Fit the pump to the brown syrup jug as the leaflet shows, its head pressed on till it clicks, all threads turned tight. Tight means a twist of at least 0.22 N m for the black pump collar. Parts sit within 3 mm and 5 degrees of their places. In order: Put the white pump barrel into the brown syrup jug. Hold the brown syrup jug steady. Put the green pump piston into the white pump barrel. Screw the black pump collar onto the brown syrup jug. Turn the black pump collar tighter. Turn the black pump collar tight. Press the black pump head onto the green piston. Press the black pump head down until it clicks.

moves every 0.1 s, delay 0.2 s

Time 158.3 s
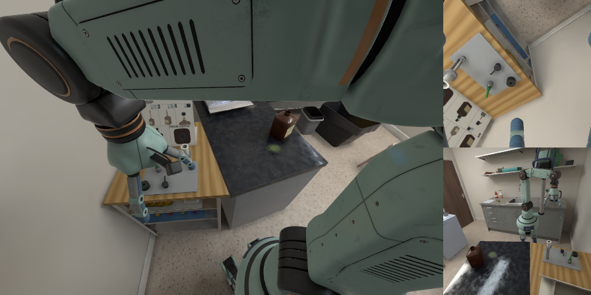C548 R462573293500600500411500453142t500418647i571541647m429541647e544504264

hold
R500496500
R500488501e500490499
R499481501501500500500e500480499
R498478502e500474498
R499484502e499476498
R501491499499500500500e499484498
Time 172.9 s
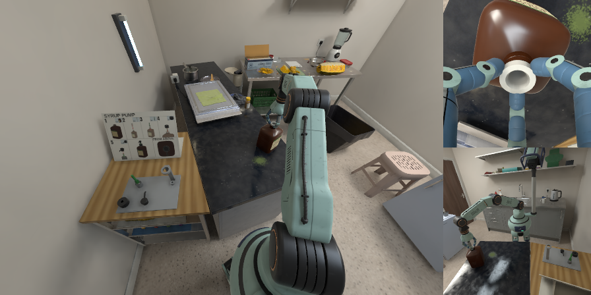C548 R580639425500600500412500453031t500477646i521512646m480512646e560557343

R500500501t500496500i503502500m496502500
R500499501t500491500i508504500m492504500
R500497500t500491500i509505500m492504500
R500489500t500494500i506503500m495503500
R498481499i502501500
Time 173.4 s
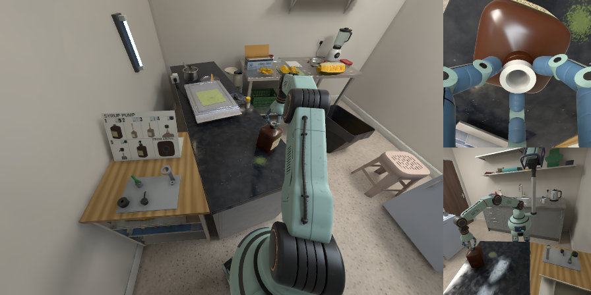C548 R580639425500600500412500453044t500470647i526515646m474515646e560557342

R486478494
R471480488
R456487483
R447496479
R444501477
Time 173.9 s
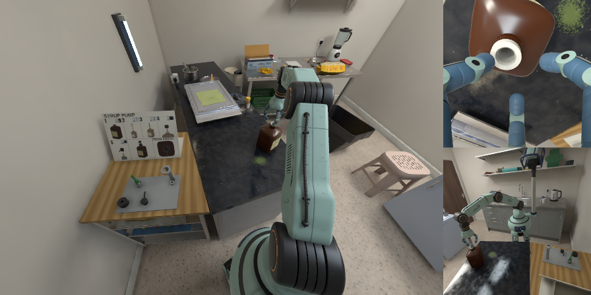C548 R571629422500600501412500453052t500466647i530517646m471517646e553546337

R445502477
R444503478
R444504478
R444505478
R444505478
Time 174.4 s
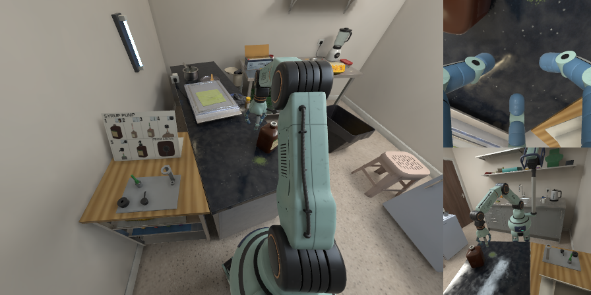C548 R544630411501600501412501453052t500466647i530517646m471517646e541535330

R444506477
R445505478
R445505478
R444505478
R444505478500500501500
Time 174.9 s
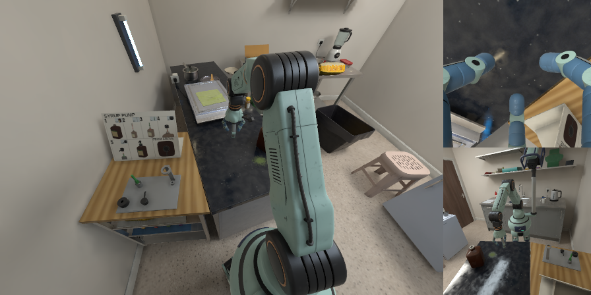C548 R510633398501600501412501453052t500466647i530517646m471517646e525530322

R445506478
R445506478500500502500
R444505478
R445505478
R444505478500500501500
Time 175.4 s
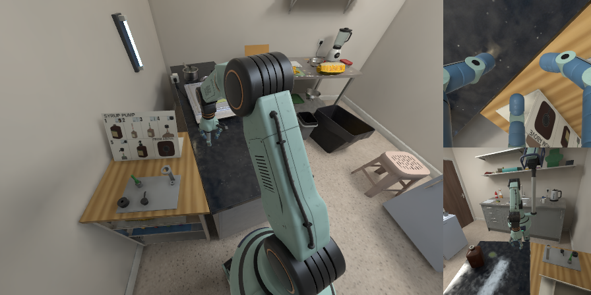C548 R482636387500600501412500453052t500466647i530517646m471517646e515530318

R444506478500500502500
R444505478
R445505478
R445505478
R445506478501500502500
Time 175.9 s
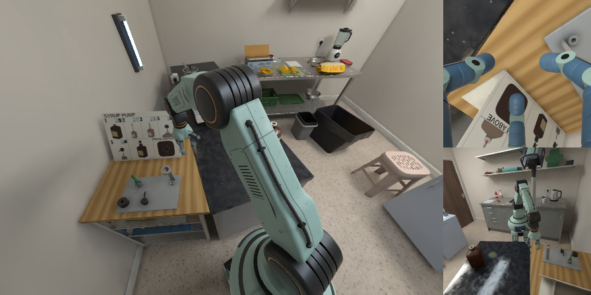C548 R451639375498600501412499453052t500466647i530517646m471517646e500535314

R444506478
R444505478
R444505478
R444507478
R446510479
